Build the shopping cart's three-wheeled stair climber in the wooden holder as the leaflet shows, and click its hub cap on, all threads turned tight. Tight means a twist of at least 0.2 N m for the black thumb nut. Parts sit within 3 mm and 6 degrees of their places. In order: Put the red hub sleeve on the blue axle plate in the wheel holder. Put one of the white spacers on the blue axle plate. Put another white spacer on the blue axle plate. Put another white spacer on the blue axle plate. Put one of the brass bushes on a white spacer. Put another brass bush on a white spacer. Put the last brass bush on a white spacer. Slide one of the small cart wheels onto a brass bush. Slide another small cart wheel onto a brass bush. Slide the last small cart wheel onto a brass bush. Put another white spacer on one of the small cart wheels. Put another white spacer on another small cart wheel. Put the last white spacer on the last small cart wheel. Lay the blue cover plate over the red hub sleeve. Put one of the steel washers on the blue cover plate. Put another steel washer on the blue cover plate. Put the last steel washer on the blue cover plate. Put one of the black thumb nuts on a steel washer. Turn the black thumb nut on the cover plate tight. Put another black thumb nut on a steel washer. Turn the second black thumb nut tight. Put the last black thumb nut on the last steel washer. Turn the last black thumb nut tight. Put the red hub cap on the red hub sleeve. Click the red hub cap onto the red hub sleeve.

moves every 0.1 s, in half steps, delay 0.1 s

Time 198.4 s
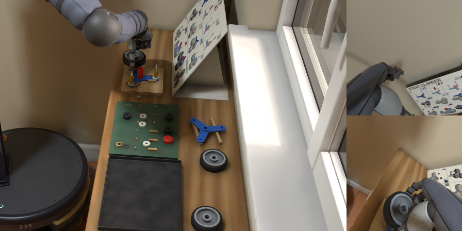C539 R488747632500600500511500599049t515503625i516591626m506545563r490543556l478542551e469666537 L527626662500600500403500477096t515512623i521394624m504394625r487393622l472396602e464633698

hold
R496502501
R498502498
R499500496
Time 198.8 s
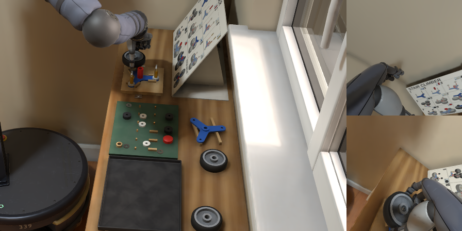C539 R487747632500600500511500599049t515503625i516591626m506545563r490543556l478542551e469667537 L527626662500600500403500477096t515512623i521394624m504394625r487393622l472396602e464633698

R503500495
R504500499
R503500504
hold
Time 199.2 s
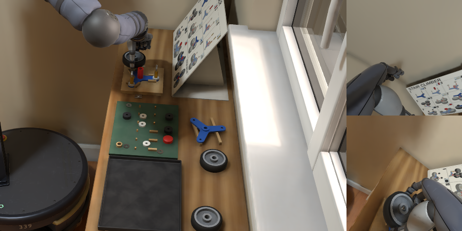C539 R488747632500600500511500599049t515503625i516591626m506545563r490543556l478542551e469666537 L527626662500600500403500477096t515512623i521394624m504394625r487393622l472396602e464633698

R498502502
R498502500
hold
R500504498
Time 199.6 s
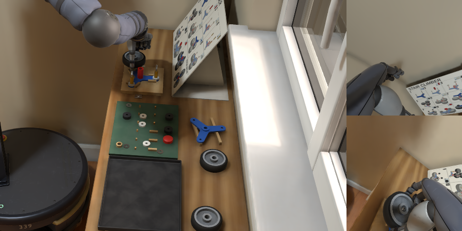C539 R488747632500600500511500599049t515503625i516590626m506545563r490543556l478542551e469667537 L527626662500600500403500477096t515512623i521394624m504394625r487393622l472396602e464633698

R500506500
hold
hold
hold
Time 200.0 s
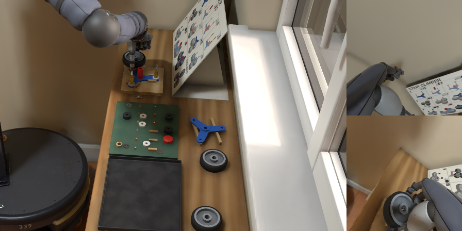C539 R488748632500600500511500599049t515503625i516590626m506545563r490543556l478542551e469667537 L527626662500600500403500477096t515512623i521394624m504394625r487393622l472396602e464633698

Rt501511500i500489500
R500500498t499500500i500499500
R500492498t500499500i500501500
R500480500t500498500i500502500
R500470500t500497500i500503500
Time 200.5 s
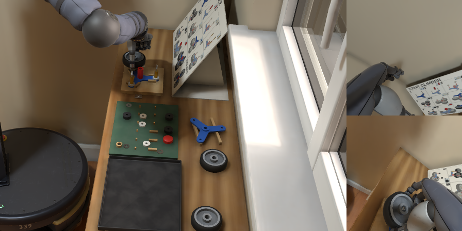C539 R488747632500600500511500599052t515501624i515592625m506545563r490543556l478542551e469667537 L527626662500600500403500477096t515512623i521394624m504394625r487393622l472396602e464634698

R498468500t500492500i500508500m500499503r500499502l500499501
R498480500t500490499i500510499m500499506r500496503l500500503
Ri500507499m500500506r500499505l500499503
Rm500500506r500499503l501498506
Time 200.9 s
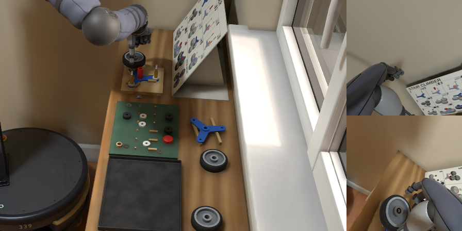C539 R487742632500600500511500599064t515493624i515601625m506544566r490541558l478541552e469664536 L527626662500600500403500477096t515512623i521394624m504394625r487393622l472396602e464633698

Rm500500505r500501505
Rm500500504l500500503
Rt500506501i500497501m500500503r500499505l500500502
Rt500515501i500489501r500499503
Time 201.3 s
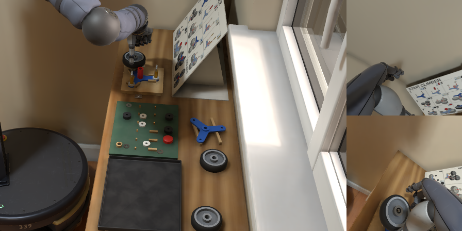C539 R487742632500600500511500599069t515490623i515604624m506544573r490541563l478539558e469664536 L527626662500600500403500477096t515512623i521394624m504394625r487393622l472396602e464633698

Rt500514501i500488501
Rt500511500i500489500l501500501
Rt500510500i500490500
Rt500505500i500489500
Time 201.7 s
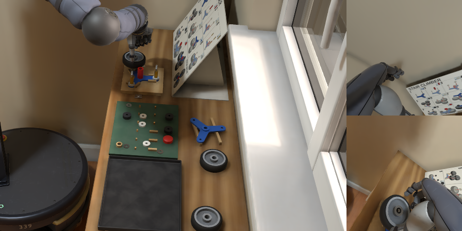C539 R487742632500600500511500599047t515505625i515591626m506544574r490540566l478539559e469664536 L527626662500600500403500477096t515512623i521394624m504394625r487393622l472396602e464633698

Rt500504500
Rt500503500
hold
Rt500503500
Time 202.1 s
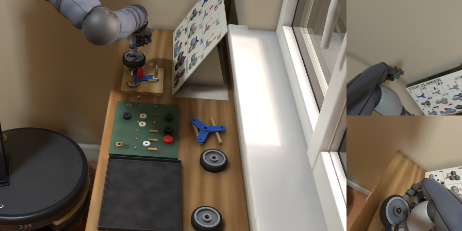C539 R487742632500600500511500599035t515512625i515580626m506544574r490540566l479539560e469664536 L527626662500600500403500477096t515512623i521394624m504394625r487393622l472396602e464633698

Rt500504499i500494499m500500499r500500499l500500499
Rt500501500i500499500m499500500r500501500l500499500
Rm500499500r500501500
R500508500t500499500m500500501r500500501
R500516500
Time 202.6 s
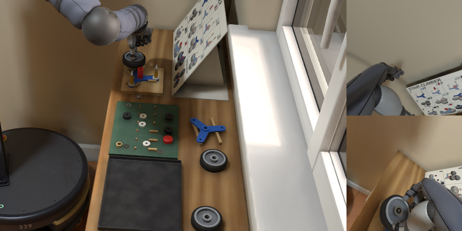C539 R487742632500600500511500599031t515514624i515578626m506543574r490541566l479539560e469664536 L527626662500600500403500477096t515512623i521394624m504394625r487393622l472396602e464633698

R500522500l500501500
R500526500498500500500
R500530498i499502500r500500499
R500536498
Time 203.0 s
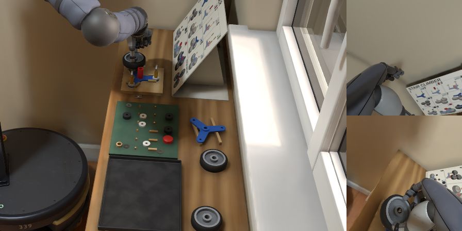C539 R487744632500600500512500599032t515513624i516578625m506544575r490540567l479539560e469666537 L527625662500600500403500477096t515512623i521394624m504394625r487393622l472396602e464633698

R501542496t499503501
R501542496i500504500
R499542496t500503500e501510510
R499542496t499503500
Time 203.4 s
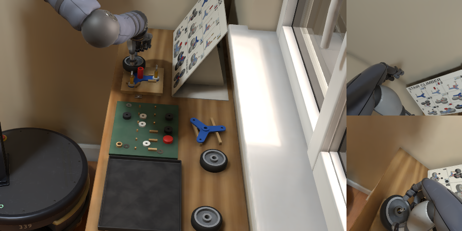C539 R487748632500600500511500599032t515513625i515577625m506544575r490540566l479539560e469667538 L527625662500600500403500477096t515512623i521394624m504394625r487393622l472396602e464634698

R499538494t499505500i499506501m500500499
Rt499506500i499507501
Rt499507500
Ri499508501
